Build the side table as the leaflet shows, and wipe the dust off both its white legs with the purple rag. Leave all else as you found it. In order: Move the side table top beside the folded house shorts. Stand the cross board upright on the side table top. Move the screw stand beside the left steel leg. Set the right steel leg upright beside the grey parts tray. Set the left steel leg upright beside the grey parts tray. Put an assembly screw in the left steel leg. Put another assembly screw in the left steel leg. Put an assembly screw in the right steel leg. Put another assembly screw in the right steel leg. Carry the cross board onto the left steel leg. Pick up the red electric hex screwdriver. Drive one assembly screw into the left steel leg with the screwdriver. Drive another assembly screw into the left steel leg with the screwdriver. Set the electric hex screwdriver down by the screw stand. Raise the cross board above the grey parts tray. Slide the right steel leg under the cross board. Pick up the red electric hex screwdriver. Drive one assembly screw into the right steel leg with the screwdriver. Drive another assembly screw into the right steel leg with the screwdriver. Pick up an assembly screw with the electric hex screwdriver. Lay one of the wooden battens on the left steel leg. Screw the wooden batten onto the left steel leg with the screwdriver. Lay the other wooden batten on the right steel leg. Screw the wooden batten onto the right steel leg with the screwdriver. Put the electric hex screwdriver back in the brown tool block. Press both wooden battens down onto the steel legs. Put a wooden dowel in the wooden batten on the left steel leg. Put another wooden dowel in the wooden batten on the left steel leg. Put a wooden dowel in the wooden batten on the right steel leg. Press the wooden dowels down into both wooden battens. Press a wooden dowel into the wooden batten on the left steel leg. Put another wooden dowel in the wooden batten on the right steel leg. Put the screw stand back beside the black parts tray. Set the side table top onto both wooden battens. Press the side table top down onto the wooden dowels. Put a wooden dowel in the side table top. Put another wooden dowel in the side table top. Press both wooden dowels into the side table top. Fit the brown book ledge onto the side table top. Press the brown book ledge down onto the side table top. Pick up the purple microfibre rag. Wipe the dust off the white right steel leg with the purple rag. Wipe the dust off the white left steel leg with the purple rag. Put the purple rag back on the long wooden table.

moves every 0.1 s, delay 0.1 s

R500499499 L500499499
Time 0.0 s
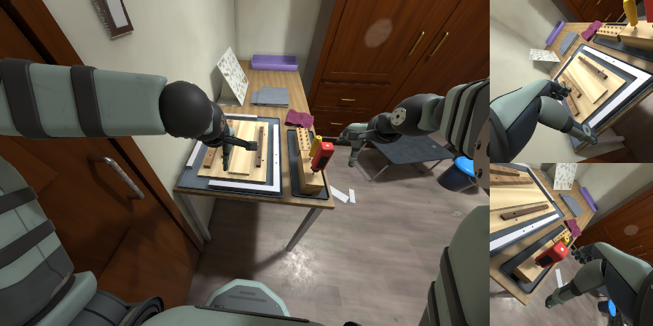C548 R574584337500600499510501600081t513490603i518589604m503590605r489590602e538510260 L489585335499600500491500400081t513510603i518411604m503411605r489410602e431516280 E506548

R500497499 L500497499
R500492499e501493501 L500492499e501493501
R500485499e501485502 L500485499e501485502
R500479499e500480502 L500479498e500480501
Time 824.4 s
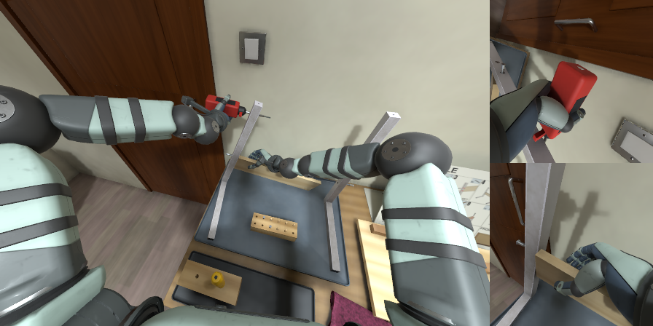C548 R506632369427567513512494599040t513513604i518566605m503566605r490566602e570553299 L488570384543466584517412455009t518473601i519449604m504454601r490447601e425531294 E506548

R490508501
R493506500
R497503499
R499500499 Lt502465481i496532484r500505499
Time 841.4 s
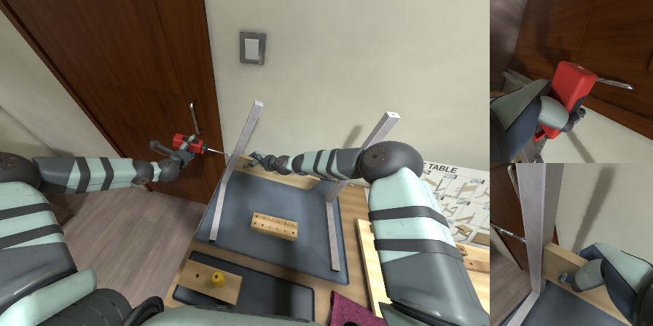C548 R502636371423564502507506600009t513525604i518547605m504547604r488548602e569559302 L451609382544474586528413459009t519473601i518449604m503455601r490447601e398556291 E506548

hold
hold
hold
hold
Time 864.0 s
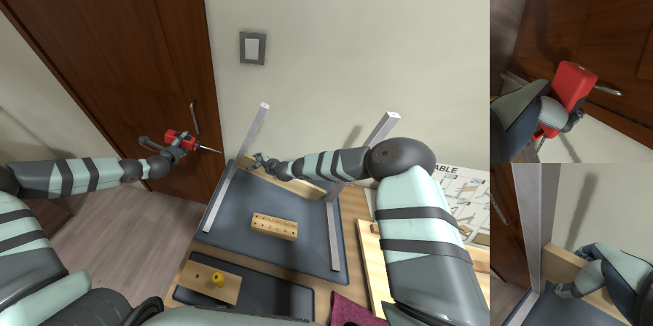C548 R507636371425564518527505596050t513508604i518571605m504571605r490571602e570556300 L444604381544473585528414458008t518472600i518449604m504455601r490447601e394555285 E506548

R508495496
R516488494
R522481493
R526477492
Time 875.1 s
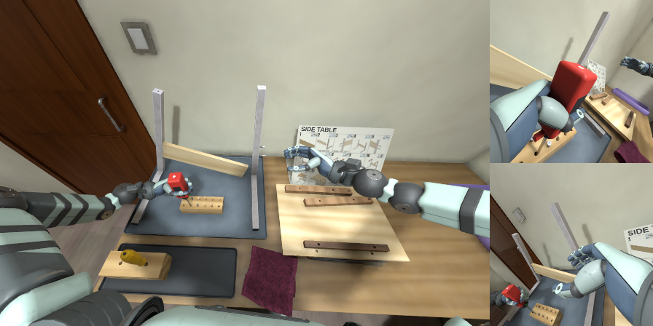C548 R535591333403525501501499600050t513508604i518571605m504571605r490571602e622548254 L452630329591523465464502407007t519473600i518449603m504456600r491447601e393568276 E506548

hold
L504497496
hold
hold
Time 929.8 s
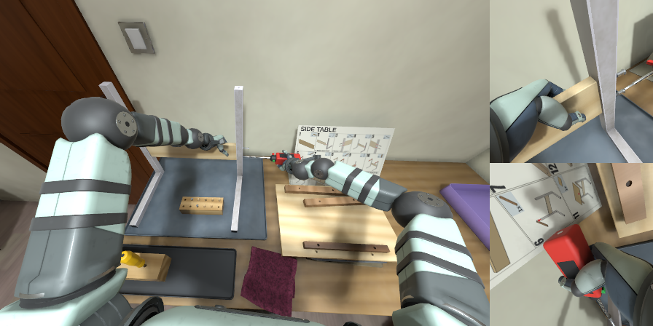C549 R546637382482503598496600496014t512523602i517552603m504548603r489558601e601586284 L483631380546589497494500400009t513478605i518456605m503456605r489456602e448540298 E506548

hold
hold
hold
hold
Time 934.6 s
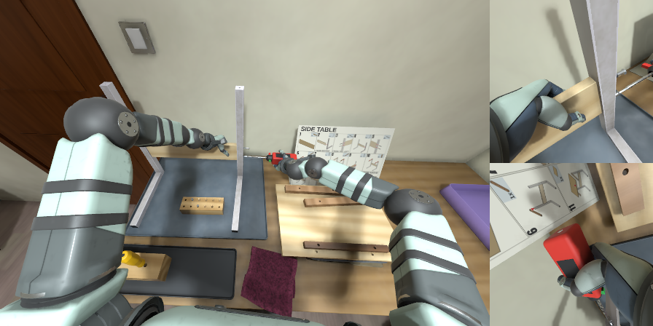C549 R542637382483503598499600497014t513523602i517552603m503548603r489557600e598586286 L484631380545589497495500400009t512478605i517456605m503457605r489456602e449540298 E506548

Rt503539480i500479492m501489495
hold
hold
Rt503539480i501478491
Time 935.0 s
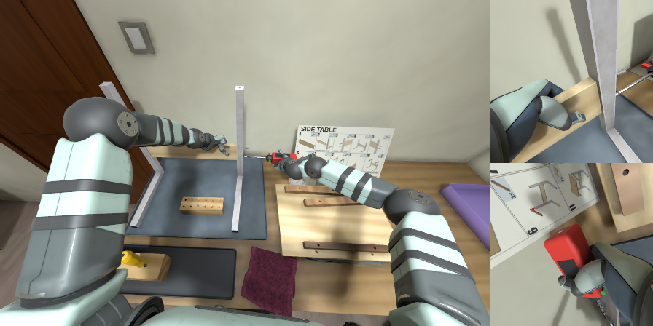C549 R542637382483503598500600497014t513523602i515552604m502548603r489557600e598586286 L484631380545589497494500400009t512478605i517456605m503457605r489456602e449540298 E506548

hold
hold
hold
hold
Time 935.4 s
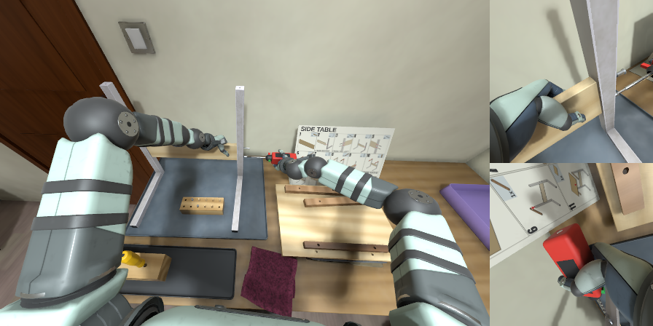C549 R541636382483503598499600497014t513523602i519551604m503548603r490557600e598586286 L484631380545589497494500400009t512478605i517456605m503457605r489456602e449540299 E506548

hold
hold
hold
R497501496
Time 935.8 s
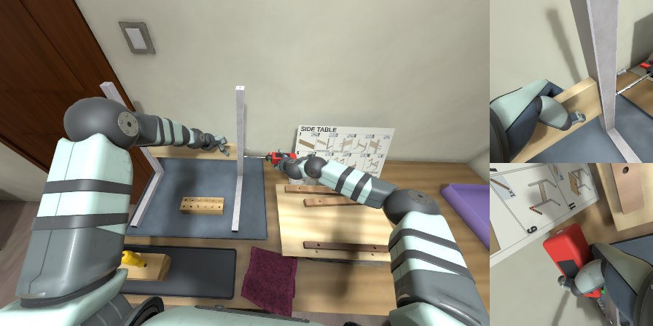C549 R541636382483503598499600497014t513523602i519551604m503548603r490557600e598586286 L484631380545589497494500400009t512478605i517456605m503457605r489456602e449540299 E506548

R496501496
hold
R496500497
hold
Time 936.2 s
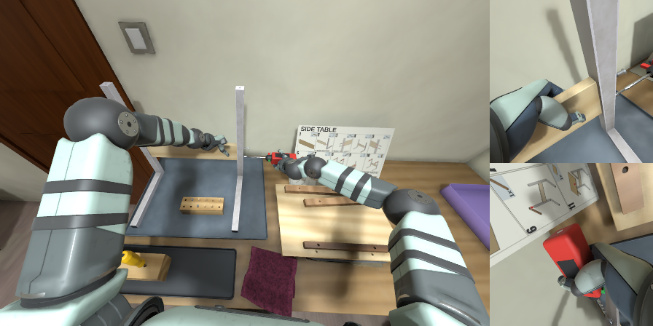C549 R541636382483503598499600497014t513523602i519551604m503548603r490557600e597586286 L484631380545589497494500400009t512478605i517456605m503457605r489456602e449540299 E506548

R496500496
R495500496
hold
hold
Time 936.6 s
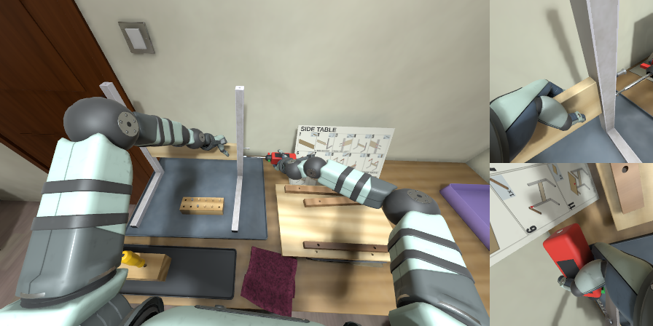C549 R541636382483503598499600497014t513523602i519551604m503548603r490557600e597586286 L484631380545589497494500400009t512478605i517456605m503457605r489456602e448540298 E506548

hold
hold
R495500497
hold
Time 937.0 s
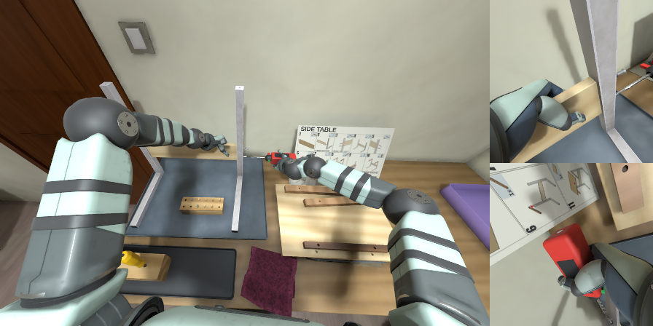C549 R541636382483503598499600497014t513523602i519551604m503548603r490557600e597586286 L484631380545589497494500400009t512478605i517456605m503457605r489456602e448540298 E506548

R495500496
Rm502488494
R495500496
Rm500489495
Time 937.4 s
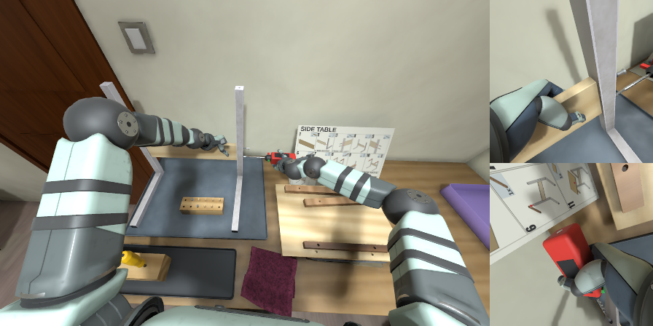C549 R540636382483502598499600497014t513523602i520551604m506547603r490557600e597586286 L483631380545589497494500400009t512478605i517456605m503457605r489456602e448540298 E506548

R495501497m498492496
hold
Rm501489495
hold
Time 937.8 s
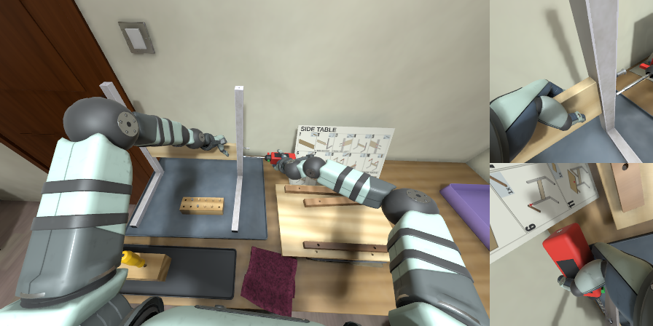C549 R540636382483502598499600497014t513523602i520551604m504548603r490557600e597586286 L483631380545589497494500400009t512478605i517456605m503457605r489456602e448540298 E506548

R495501496
Rm499491496
hold
R496501497
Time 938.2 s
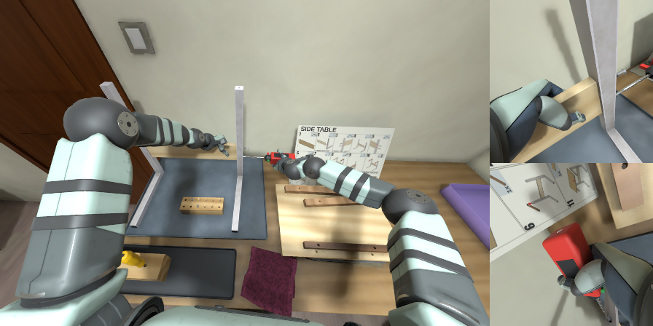C549 R540636382482502598498600498014t513523602i520551604m505548603r490557600e597587286 L484631380545589497494500400009t512478605i517456605m503457605r489456602e448540299 E506548

hold
hold
hold
hold
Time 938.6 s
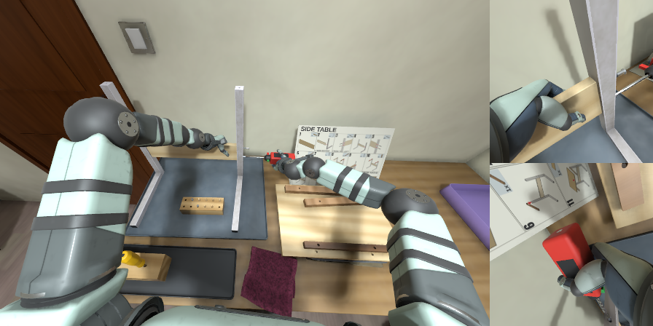C549 R540636382482502598498600498014t513523602i520551604m505548603r490557600e597587286 L484631380545589497494500400009t512478605i517456605m503457605r489456602e448540299 E506548

hold
hold
hold
hold
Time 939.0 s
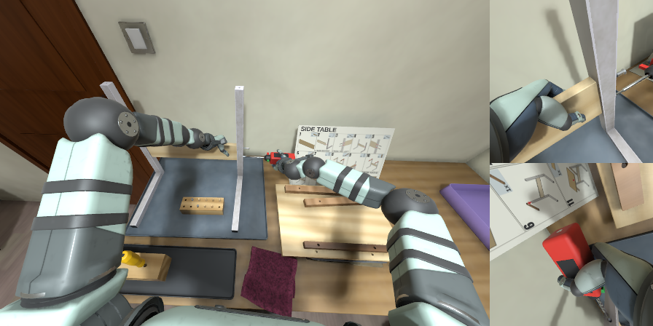C549 R540636382482502598498600498014t513523602i520551604m505548603r490557600e597587286 L484631380545589497494500400009t512478605i517456605m503457605r489456602e449540299 E506548

hold
hold
hold
R496502496
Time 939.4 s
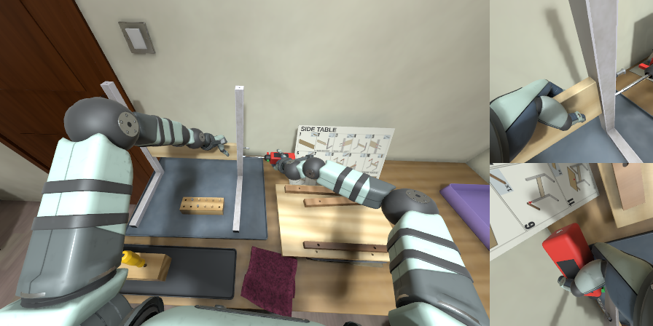C549 R539636382482501598498600498014t513523602i520551603m505548603r490557600e597587286 L484631380545589497494499400009t512478605i517456605m503457605r489456602e449540299 E506548

R494501497
hold
R494501497
R493501497
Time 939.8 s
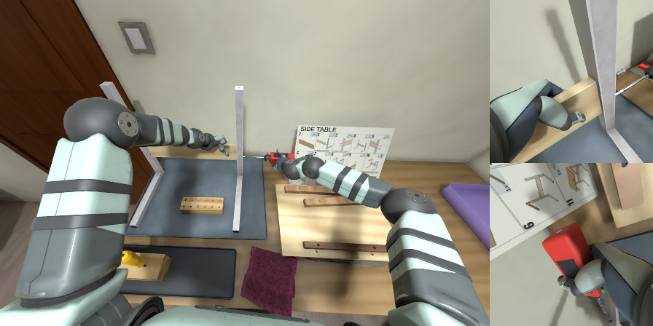C549 R539636383483502598498600498014t513523602i520551603m505547603r490557600e596587287 L483631380545589497494499400009t512478605i517456605m503457605r489456602e448540299 E506548

hold
Rt504539480i497479491
R492502495
hold
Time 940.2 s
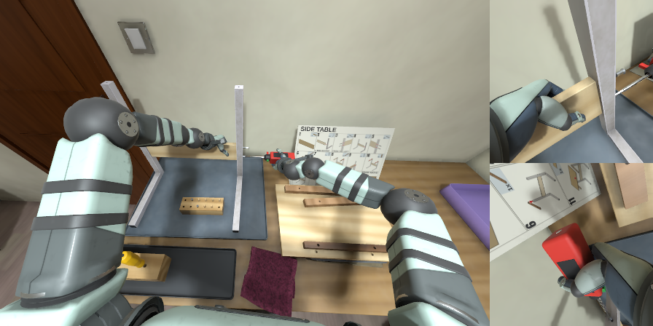C549 R539636383483500599498600500014t512522602i517550603m505547603r490556600e596587286 L483631380545589497494499400009t512478605i517456605m503457605r489456602e448540298 E506548

Rt505540480i500481493m499492496 Lt508451467r502508496
hold
hold
Lr501507497
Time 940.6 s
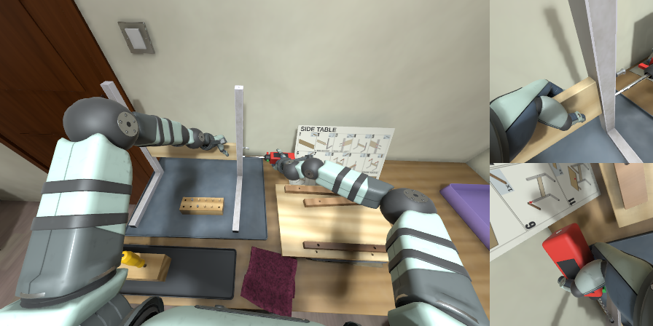C549 R539636383484500599499600500014t512522602i518551604m504547603r490556600e596587286 L483631380545589497494499400009t512478605i517456605m503457605r490456602e448540298 E506548

R493501494i499479491m500491496 L506498496
R495501494 L505498496
R498501494 L503498496
R499501495t506540480i501481492 L502498497
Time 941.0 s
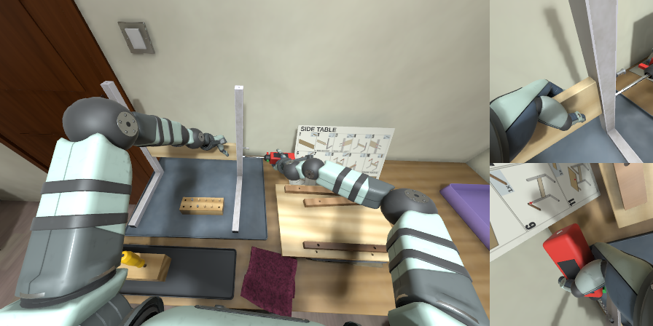C549 R539636382483500599499600500014t511522602i515551603m503547603r489556600e597587286 L483631380546589496494499400009t512478605i517456605m503457605r491456602e448540298 E506548

R500501495 L501498497
R501502496
Ri497480492m500491495
R503502497
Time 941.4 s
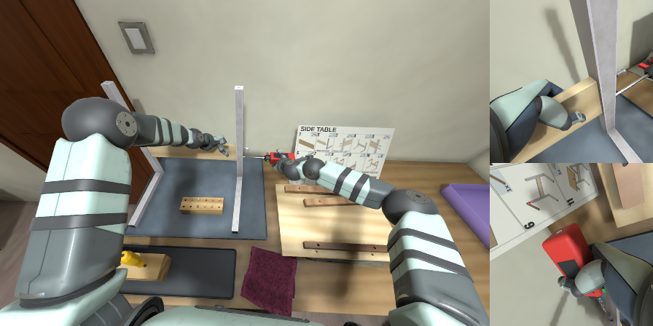C549 R539636382483500598498600499014t512522602i521550603m504547603r490556600e597587286 L483631380546589496494499400009t512478605i517456605m503457605r491456602e448540298 E506548

hold
Rt507540480i500481492
R501501496
Ri499479491
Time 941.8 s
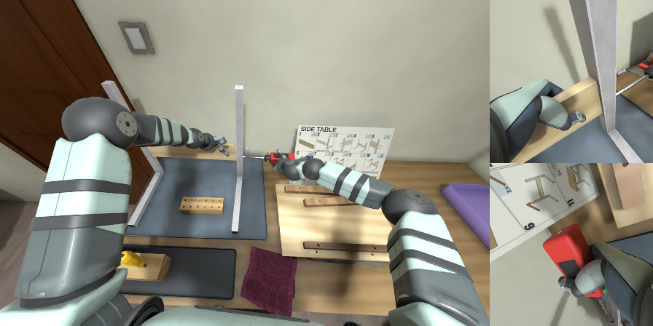C549 R539636382483500599498600499014t513522602i523549603m503547603r490556600e597587286 L483631380546589496494499400009t512478605i517456605m503457605r491456602e448540298 E506548

Ri494480491
hold
Ri500481493
L501498498
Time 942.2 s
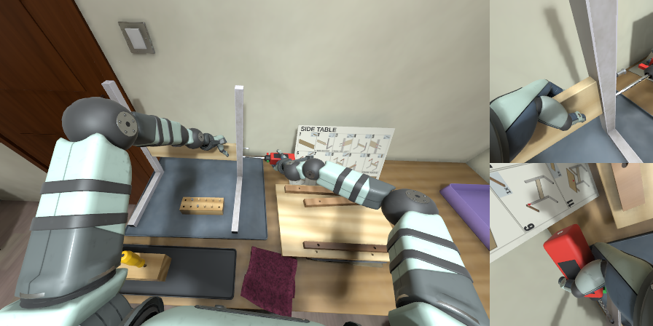C549 R540636382484501599498600499014t511522602i516550603m503547603r489556600e597587286 L483631380545589496494499400009t512478605i517456605m503457605r491456602e448540298 E506548

hold
hold
R501499496
R500499496
R498499496
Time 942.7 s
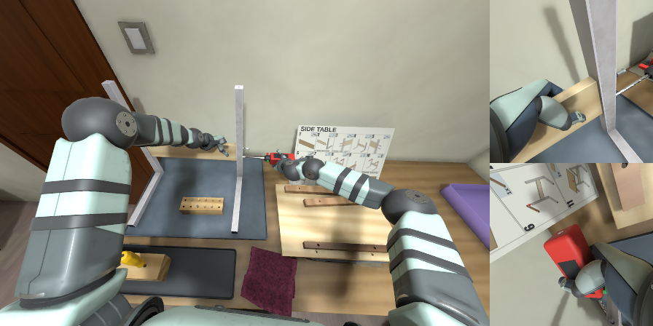C549 R540636382484501599499600499014t511522602i515551604m502547603r489556600e597587286 L483631380545589496493499400009t512478605i517456605m503457605r491456602e448540298 E506548

R496499496 L502498498
R495499496 L503498498
R494499497 L505498497502499498500
R493499497 L506497496503499498500
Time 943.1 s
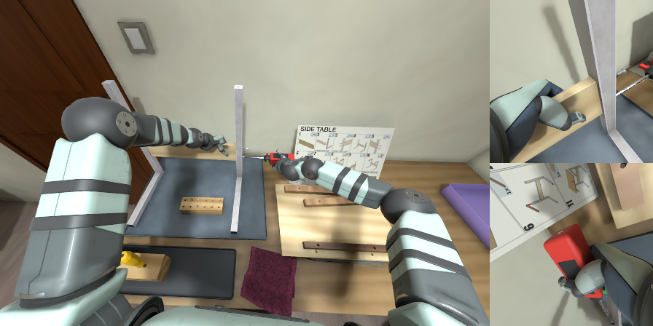C549 R539636382484501599499600499014t511522602i515551604m502547603r489555600e596587286 L483631380545589496494499400009t512478605i517457605m503457605r491456602e447540298 E506548

R492498497i502479491 L507497496504499498500
R491498496 L508497496505499498500
L509497495505500498500
L509497494505500498500
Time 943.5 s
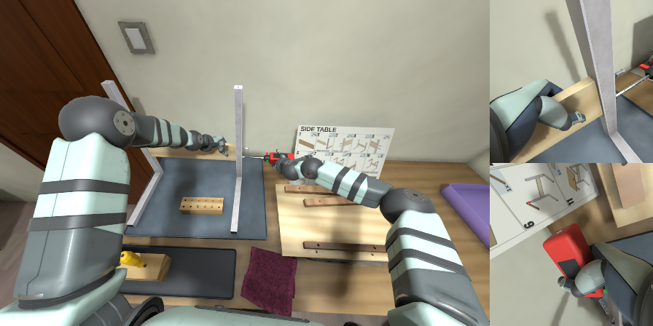C549 R539636382484500599499600500013t512522602i518550603m503546602r490555600e596587287 L483631379545589501494504400009t512478604i517456605m503457605r491456602e447539298 E506548

L509497494505499498500
R491500495 L509497494505499498500
L509497495505499498500
L508497495505499497500
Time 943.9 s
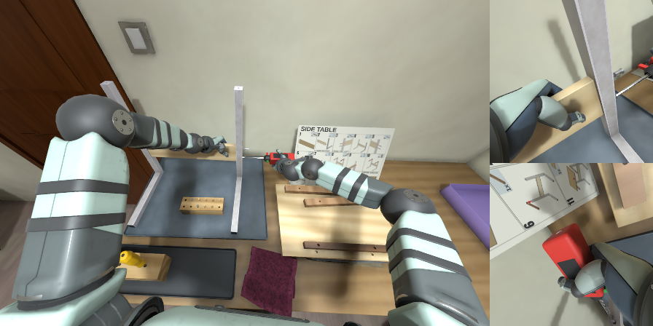C549 R539636382484500599499600500013t512522602i518549603m503546602r490555600e596587286 L483631379545589506494509401009t512478604i517456605m503457605r491456602e448539297 E506548

L508497495505499497500
L508497495
hold
Lt509451467m502523483r500506497
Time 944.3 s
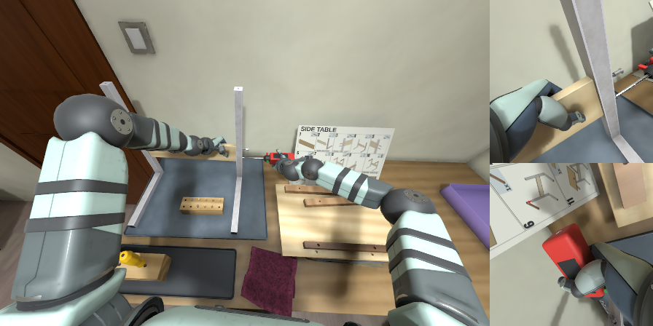C549 R539636382483500599499600500013t512521602i518549603m503546602r490554600e596587286 L483631378545589508494512401009t512478604i517456605m503457605r491457602e447539297 E506548

hold
hold
hold
hold
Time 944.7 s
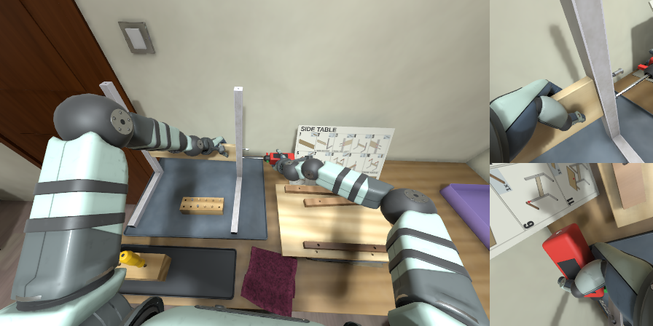C549 R539636382483500599499600500013t512521602i518549603m503546602r490554600e596587286 L483631378545589508494512401009t512478604i517456605m503457605r490457602e447539297 E506548

R490500495
hold
hold
R491499496
